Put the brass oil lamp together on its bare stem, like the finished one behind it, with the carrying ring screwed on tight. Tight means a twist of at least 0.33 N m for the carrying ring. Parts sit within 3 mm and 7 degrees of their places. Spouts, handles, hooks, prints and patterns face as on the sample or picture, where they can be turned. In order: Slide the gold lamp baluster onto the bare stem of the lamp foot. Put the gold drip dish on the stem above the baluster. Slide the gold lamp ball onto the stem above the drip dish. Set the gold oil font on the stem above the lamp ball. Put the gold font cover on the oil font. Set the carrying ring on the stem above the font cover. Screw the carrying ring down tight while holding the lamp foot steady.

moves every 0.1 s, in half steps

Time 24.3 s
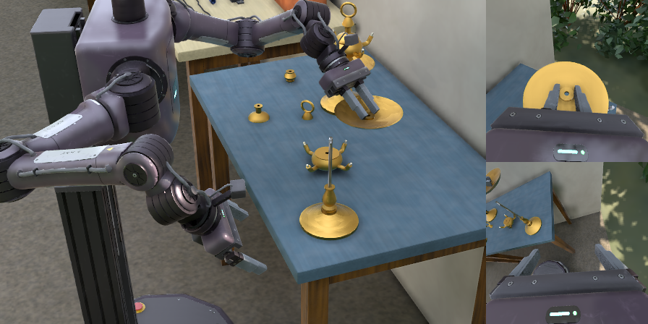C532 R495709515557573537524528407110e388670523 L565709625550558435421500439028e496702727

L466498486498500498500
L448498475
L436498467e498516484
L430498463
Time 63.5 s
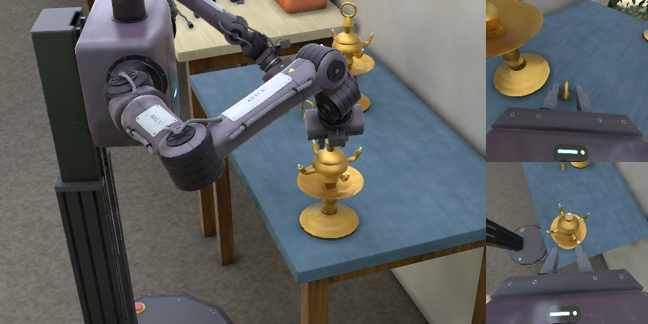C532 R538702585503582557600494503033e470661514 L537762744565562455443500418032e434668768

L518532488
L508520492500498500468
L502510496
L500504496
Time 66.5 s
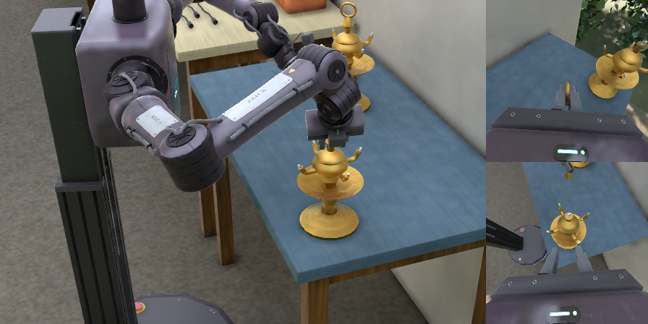C532 R538702585503582557600494503033e470662514 L546724666561562450436500423006e461675764

L503454408500504500500e592504461
L503454408e595498451
L503454410498502500500e589494441
L503454408498502498500e587488435
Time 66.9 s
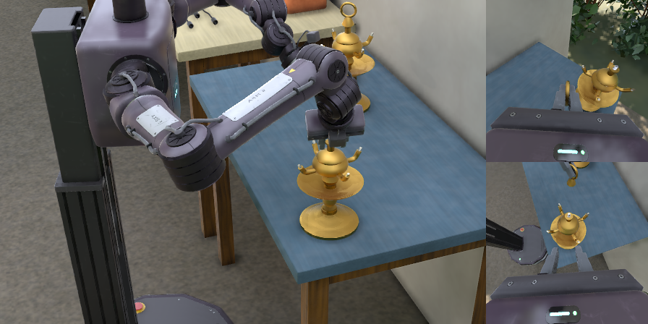C532 R538702585503582557600494503033e470661513 L547714646559562448435499424006e481675753

R496498500 L503456410500504498500
L503458420
L503462430500502500500
L501472448
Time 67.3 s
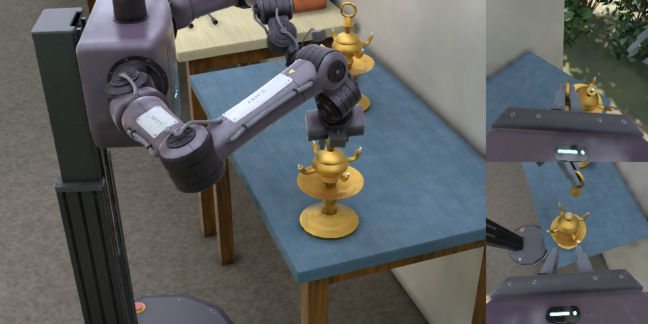C532 R538702584503582557600494503033e470662513 L549706628559562447433500426006e497671738

L498482468
L496490488
hold
L498498502
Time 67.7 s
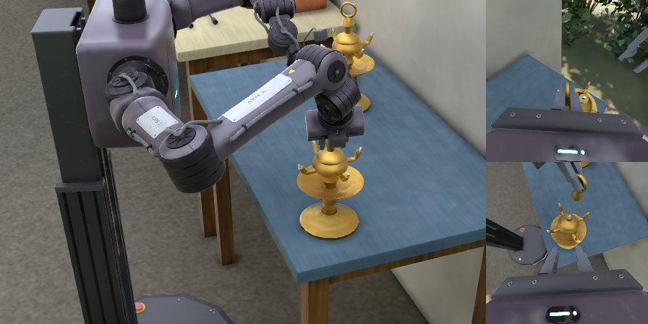C532 R538702584503582557600494503033e470662513 L549704623559562447433500426006e500669734

L498498502500502500500
hold
hold
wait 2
L496500504
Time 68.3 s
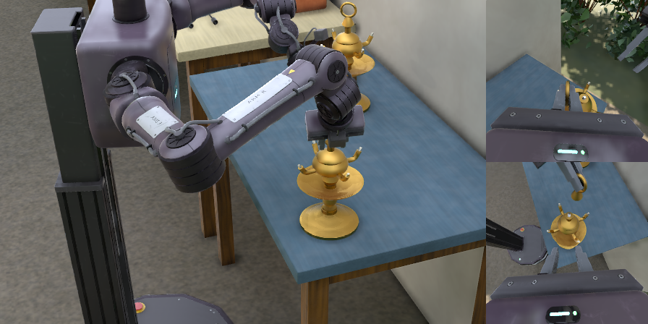C532 R538702584503582557600494503033e469662513 L549704623558562447432500426006e500669734

L496500506
L498498506
hold
hold
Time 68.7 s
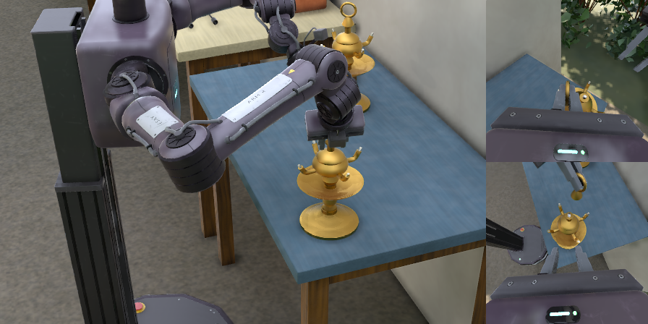C532 R538702584503582557600494503033e469662513 L549704624558562447432500426006e500670734

L492498490
L484500476
L476500460
L475502452
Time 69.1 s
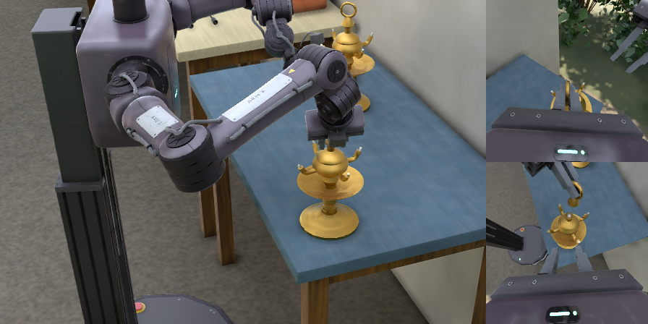C532 R538702584503582557600494503033e469662513 L545704617558562447432500426006e503669729

L476508460
L484512476498500500500
L490514490
L496516500
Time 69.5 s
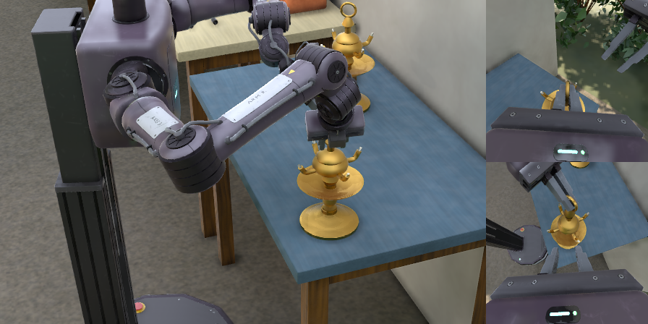C532 R538702584503582557600494503033e470662513 L543707612558561446432500426006e505670724

L498516502
L498512502
hold
hold
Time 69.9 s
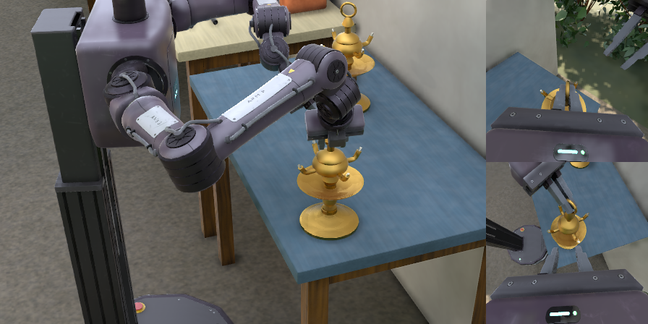C532 R538702584503582557600494503033e470662513 L543709612558562447432500426006e505672724

hold
L498500500500500500524
hold
hold
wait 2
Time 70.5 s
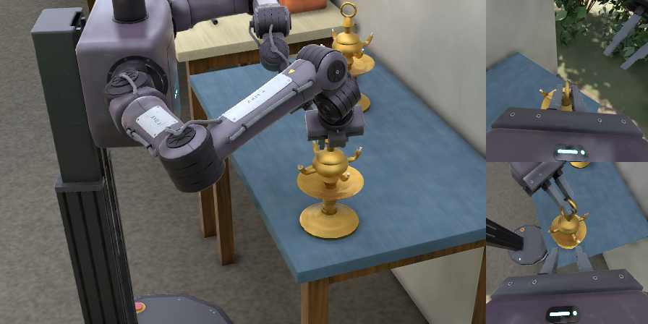C532 R538702584503582557600494503033e470662513 L543710612558562447432500426023e505672724

L498500502
hold
hold
hold
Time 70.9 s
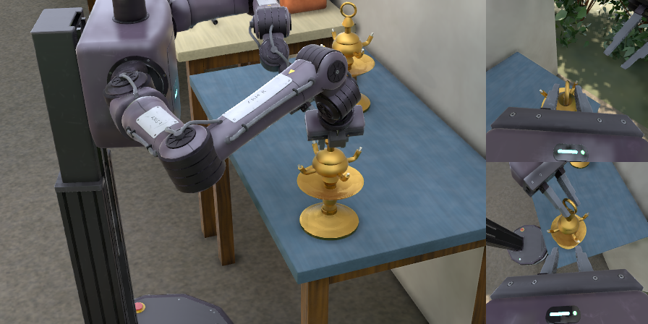C532 R538702584503582557600494503033e470662513 L543710612558562447432500426030e505672724

hold
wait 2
R498498504 L496496504
R498496512500496500500 L488486512
R498494522498490498500 L478478522
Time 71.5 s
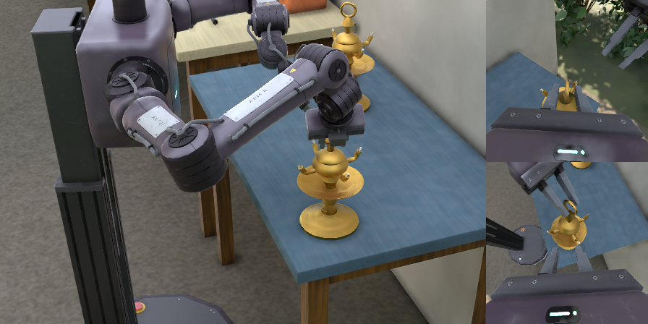C532 R538702586502582557600494505033e470661514 L541708613558562447432500426030e505671724

R500490536494484496500e530472520 L468476534
R499486546492482496500e536464526 L461484544498500498500
R499484550490478494500e540462532 L459512554496500496500
R497488550490476494500e540458536 L459544558496500496500
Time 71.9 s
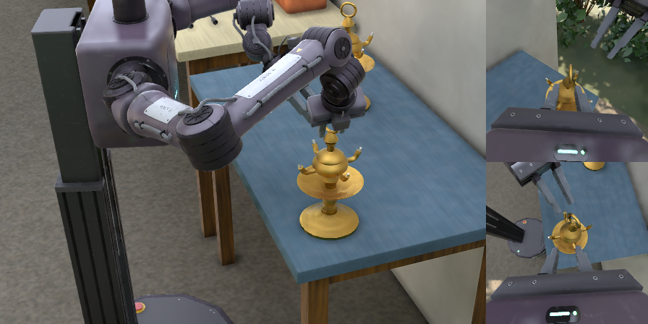C532 R538700595497585552597491521033e477655519 L533708623559560446432500426030e500671733

R497488548490476494500e536456538 L459566556496502496500
R497490544488478494500e533454542 L457578551496502496500
R498492540486478494500e529452544 L451584543496502496500
R498492538486478494500e525450546 L450586531496502496500
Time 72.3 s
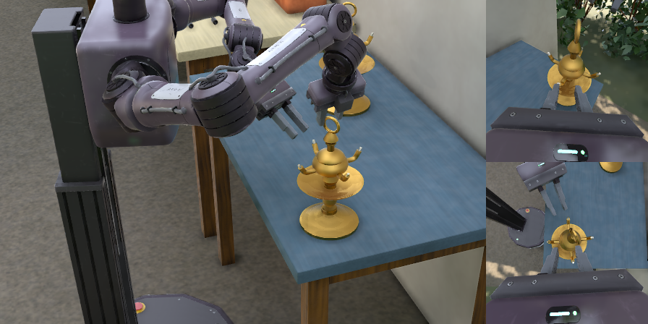C532 R538698604492590542592490539033e484644527 L524726633560556443431499427030e485683750

R496496532486480494500e521454546 L462592514496502496500
R498498528486480492500e517454548 L480596498496502496526
R500498524484480492500e515452552 L502600484496500494500
R500500522482480492500e511452554 L518598472496498494500
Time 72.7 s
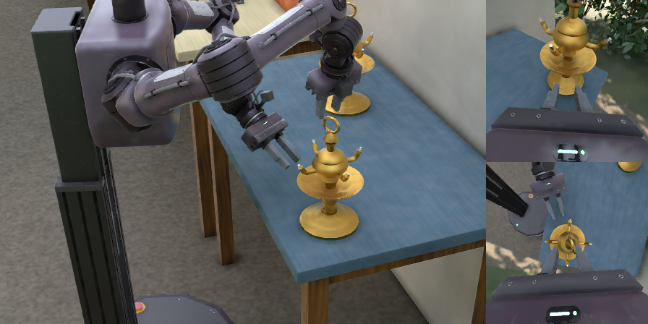C532 R538697611492595530584491554033e487634538 L521748632561554442431499427030e476695752

R500502518482482492500e507454554 L530590464496496494500
R500502514482482494500e503456554 L536578460494498494500
R502502512482484492500e501456556 L538562458
R504502508480484492500e497460556 L538546460
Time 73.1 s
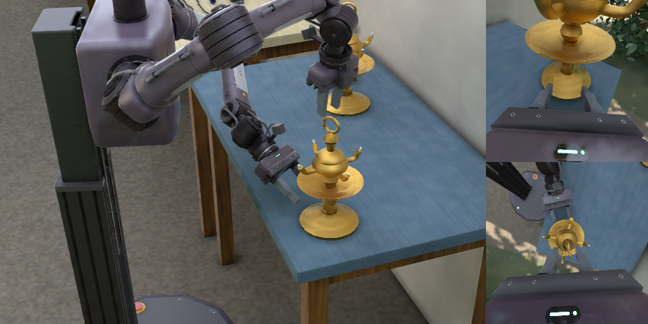C532 R539698614494599515575494565033e487624549 L529765624563550441432500426056e481707741

R504502504480484492500e499468556 L530536468
R504500502480486492500e497472552 L518530480500498500500
R504500502484490492500e493474546 L508518492
R502500502488492494500 L500510498
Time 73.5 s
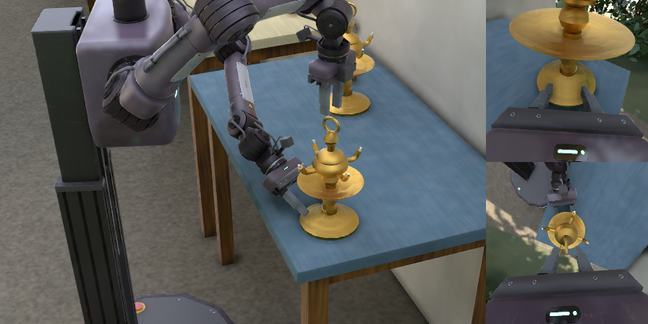C532 R540699615499600501569500573033e486617560 L533770621564550442433500426056e484711735

L498510498
L498512498
hold
hold
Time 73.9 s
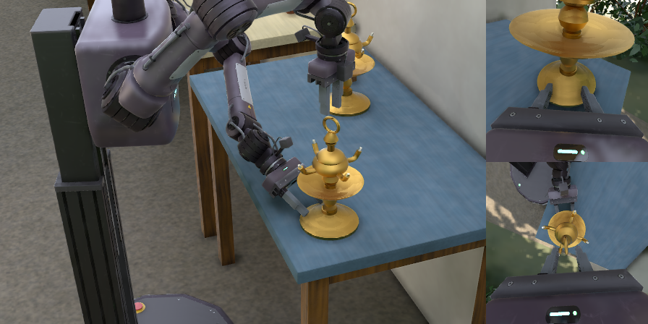C532 R540699615500600500568500574033e486616562 L533770621565549442433500426056e484711734

hold
hold
R500514496500502498500
R502530492
R502540492500502500500
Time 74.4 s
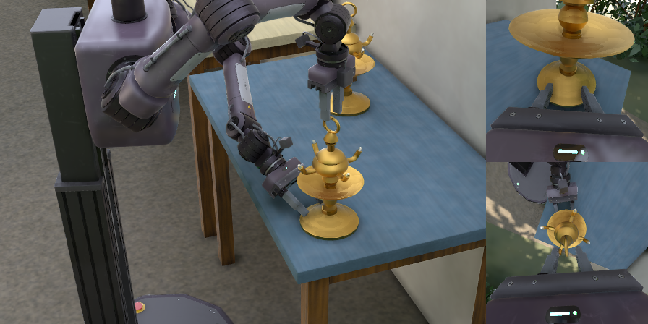C532 R541703614500600500569500573033e487617561 L533770621565549442433501426056e484711734

R500542494
R500534496
R498524498500500500467
R498514498
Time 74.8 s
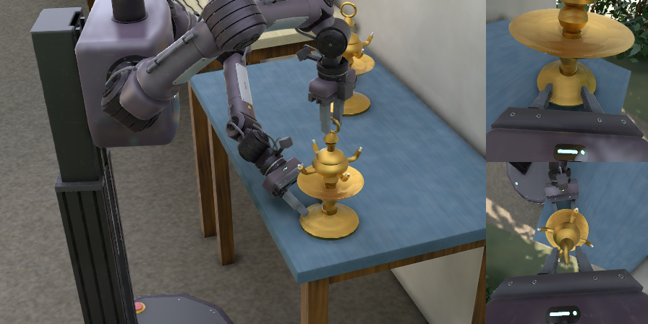C532 R541710613500600499569500572033e490620560 L533770621565549442433501426056e484711734

R500508498
hold
hold
hold
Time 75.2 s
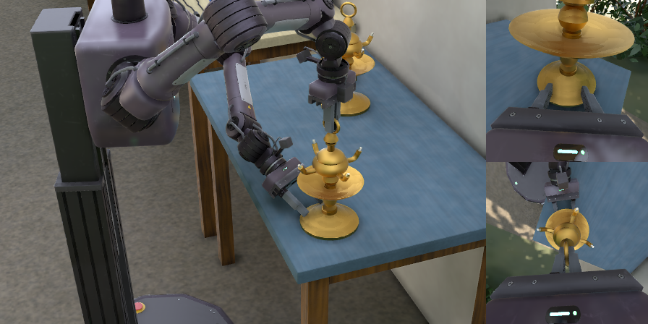C532 R541711613500600500569500572006e490621560 L533770621565549442433501426056e484711734

hold
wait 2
R500500498500522500500
R500500500500548500500
R500500500502574500500
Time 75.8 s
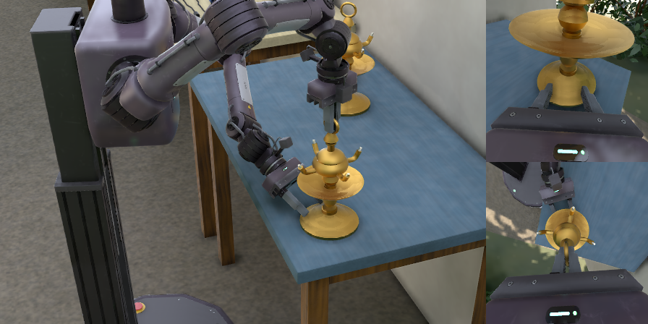C532 R541711613500600499581500559006e491622559 L533770621565549442433501426056e484711734

R500500500502594500500e510514492
R500500500500602500500
R500500500500604500500e506510496
R500500500502604500500e502506498
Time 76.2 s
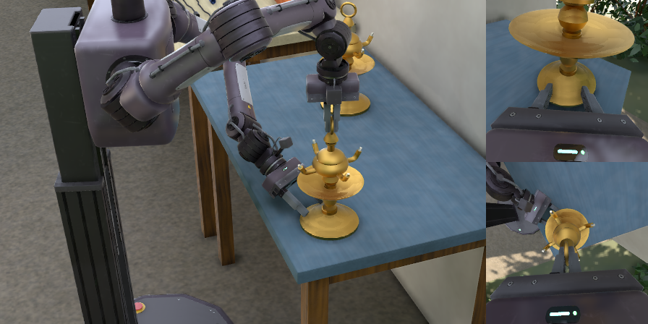C532 R541711613500600500599500489006e493625558 L533770621565549442433501425056e484711734

R500500500500600498500
R500500500500576498500e502502500
R500500500500548500500e496492504
R500500500500536498500
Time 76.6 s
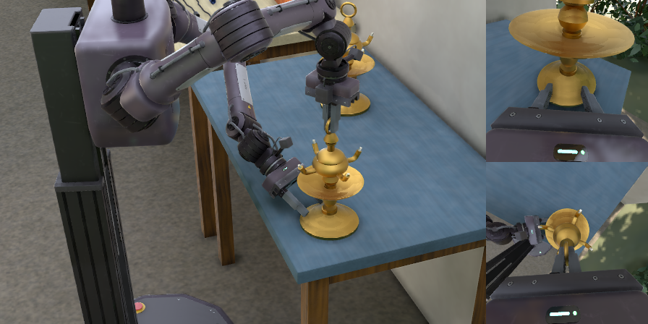C532 R541711613500600500577500436006e493625558 L533770621565549442433501426056e484711734

R500500500500534498500
R502500500500534500500
R502500500500534500500
R500500498500534498500e498496502
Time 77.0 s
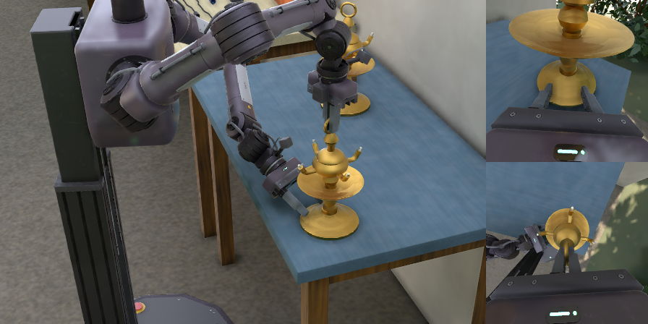C532 R541711613500600500558500418006e494626557 L533770621565549442433501425056e484711734

R502500498500534498500e492486506
R502500498500534500500
R502500498500534498500
R502500498500534498500
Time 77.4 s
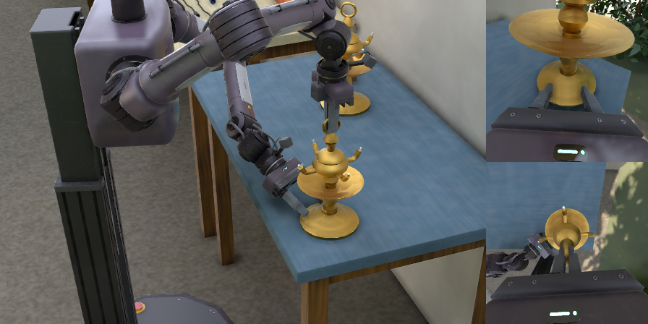C532 R541711613500600500535500406006e493625558 L533770621565549442433501426056e484711734

R502500498500534498500
R502500498500534498500e498496504
R502500498500534498500e494488508
R502500498500534498500
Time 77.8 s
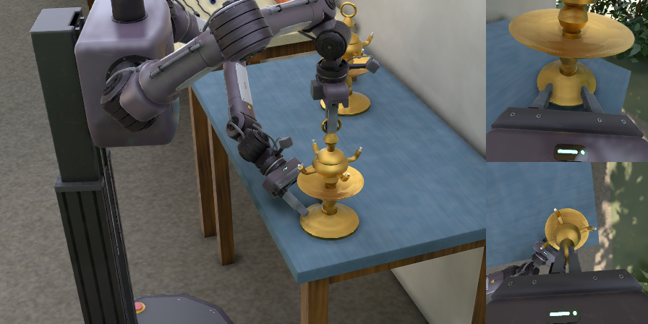C532 R541711613500600500509500400006e493625558 L533770621565549442433501426056e484711734

R502500498500534498500
R502500498500534498500
R502500498500540498500
R502500498500564498500e498496504
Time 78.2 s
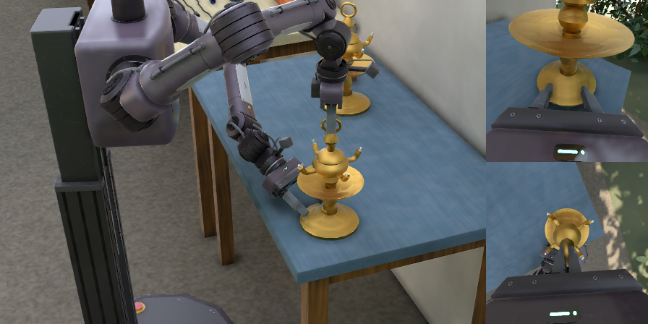C532 R541711613500600500481500402006e493626557 L533770621565549442433501426056e484711734

R502500498500584498500
R502500498500572498500e502502500
R502500498500548498500e498494504
R502500498500536498500e496490506
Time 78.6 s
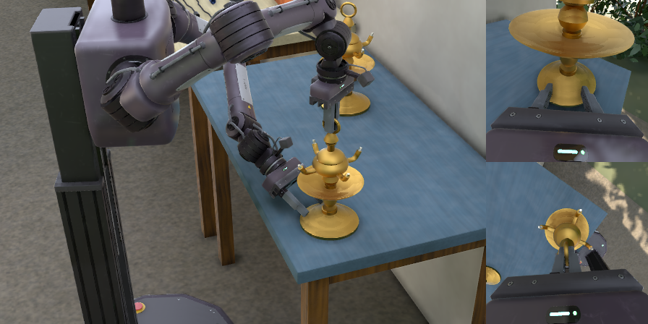C532 R541711613500600500438500421006e493625557 L533770621565549442433501426056e484711734

R502500498500534500500
R500500498500534498500
R500500498500538498500
R500500498500564500500e500500504
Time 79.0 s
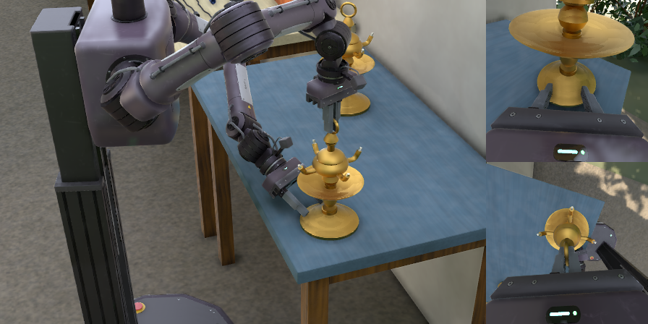C532 R541711614500600500417500444006e493626557 L533770621565549442433501426056e484711734

R500500498500590500500e498496504
R500500498500600500500e500498504
R500500496500604500500e502500502
R500500496500604500500e504504502
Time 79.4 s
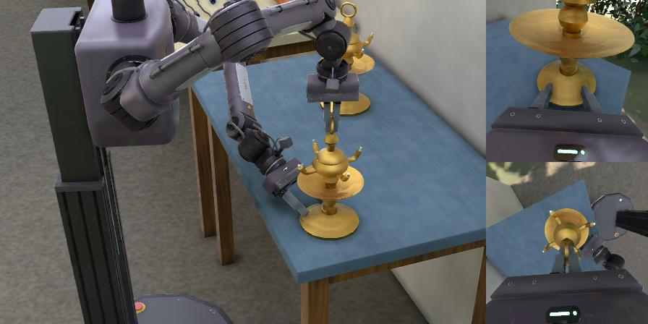C532 R541711614500600500401500513006e493625557 L533770621565549442433501426056e484711734

R500500498500598500500e502500504
R500500498500574500500
R500500498500548500500
R500500498500538500500e502504502
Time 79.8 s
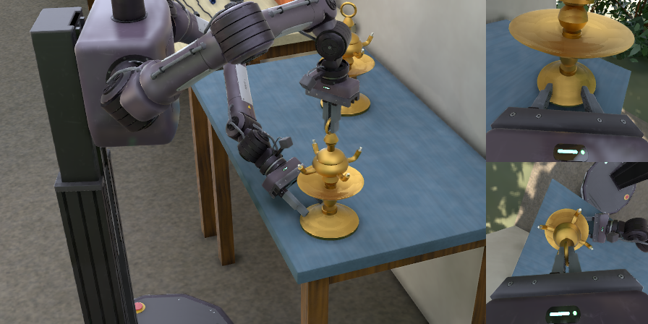C532 R541711614500600500424500565006e493626557 L533770621565549442433501426056e484711734

R500500498500534500500e498494506
R498500498500534500500e496490508
R498500498500538500500
R498500498500562500500
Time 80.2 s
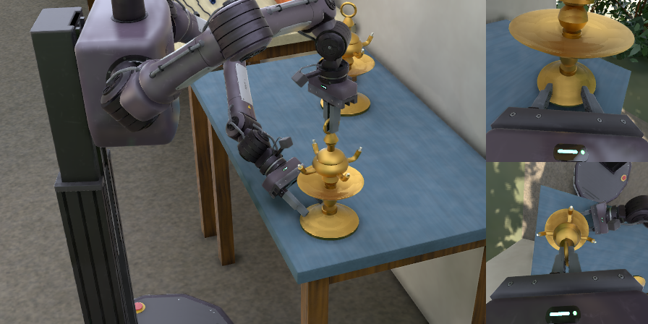C532 R541711613500600500445500584006e493625557 L533770621565549442433501426056e484711734

R498500498500586500500e508512498
R498500498500580500500e500498504
R498500498500560500540
R498500498500536500540
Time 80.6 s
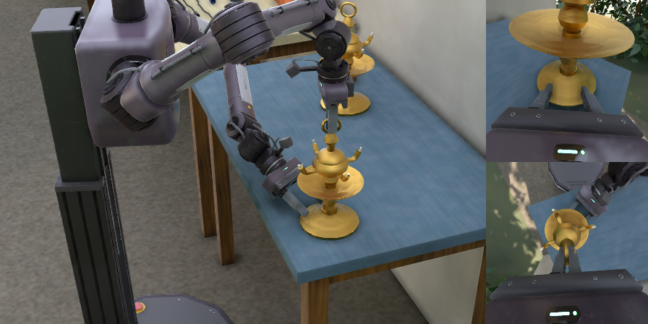C532 R541711613500600500493500600006e493626557 L533770621565549442433501426056e484711734

R498498498500520500540e500500504
R498498498500508500540
R500500500500502500533
R500502498
